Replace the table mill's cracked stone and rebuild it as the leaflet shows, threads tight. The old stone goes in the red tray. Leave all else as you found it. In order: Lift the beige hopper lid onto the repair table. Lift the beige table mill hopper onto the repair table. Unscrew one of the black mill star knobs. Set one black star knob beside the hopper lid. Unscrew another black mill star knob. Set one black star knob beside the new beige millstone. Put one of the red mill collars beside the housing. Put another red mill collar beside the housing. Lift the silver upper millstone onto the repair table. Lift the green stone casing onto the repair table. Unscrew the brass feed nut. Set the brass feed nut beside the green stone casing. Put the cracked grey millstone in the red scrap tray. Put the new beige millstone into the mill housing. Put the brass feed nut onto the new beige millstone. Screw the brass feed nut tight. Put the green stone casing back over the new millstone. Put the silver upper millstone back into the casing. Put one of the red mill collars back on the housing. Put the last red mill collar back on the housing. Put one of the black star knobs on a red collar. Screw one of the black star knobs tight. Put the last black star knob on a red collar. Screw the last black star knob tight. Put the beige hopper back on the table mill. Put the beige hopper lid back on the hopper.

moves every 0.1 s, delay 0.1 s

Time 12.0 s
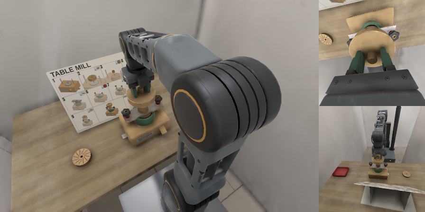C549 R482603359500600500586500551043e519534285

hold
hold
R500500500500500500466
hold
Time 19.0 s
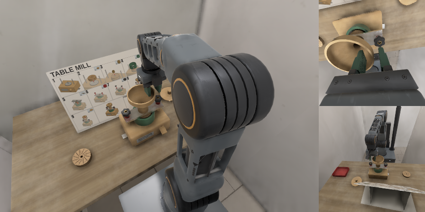C549 R493608365500600500585500552034e518534289

R500500500
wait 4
R500500500500500500466
R501500501
hold
hold
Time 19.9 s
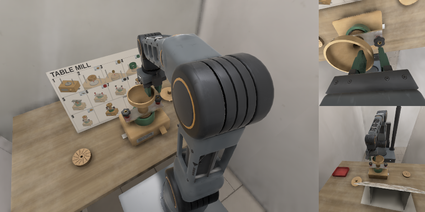C549 R493608366500600500585500552021e518534289

hold
hold
hold
hold
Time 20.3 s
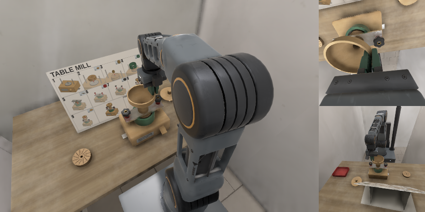C549 R493608366500600500585500552006e518534289

R500493500
R500484500
R500473499
R500465499
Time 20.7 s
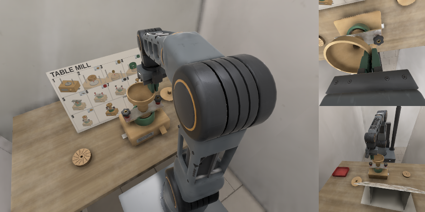C549 R493602365500600500585500552006e519534287

R498458500
R493458498
R476475493
R459496488
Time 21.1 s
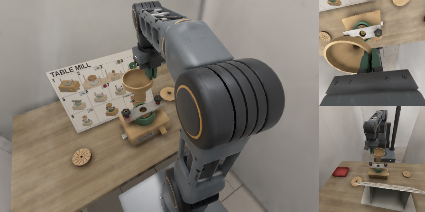C549 R488586364500600500585500552006e519534285

R450513486
R448522486
R448526485
R448527485
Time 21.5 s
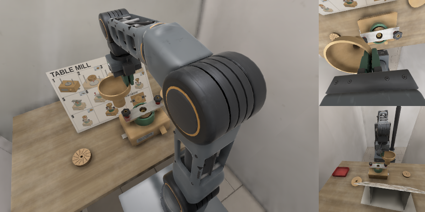C549 R466594357501600500585499552006e515534289

R448527485
R448527485
R448527485
R448526485
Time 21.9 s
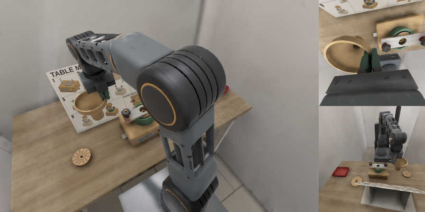C549 R443606351501600500585499552006e504537295

R447527485
R447527485
R448527485
R448527485
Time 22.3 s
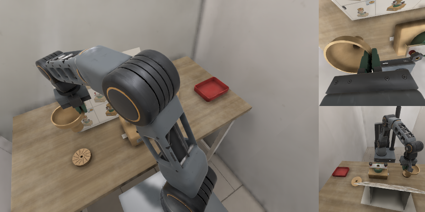C549 R418618343501600500585499552006e489543301

R448527485
R451528486
R461531488
R472534492
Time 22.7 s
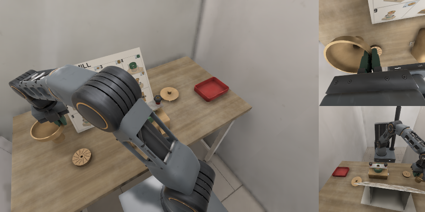C549 R401629337501600500585499552006e473554303

R485529496
R494522499
R499515500
R500510501
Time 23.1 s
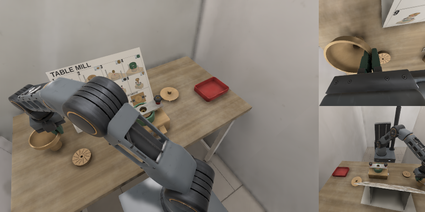C549 R396639336501600500585499552006e468559304

R500505501
hold
hold
R500500500
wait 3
R500500500500500500540
R500500500500500500540
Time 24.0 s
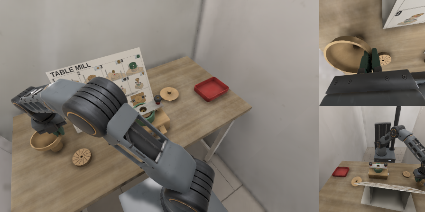C549 R396640336500600500585500552006e468559304

R500500500500500500540
R500500500500500500538
hold
hold
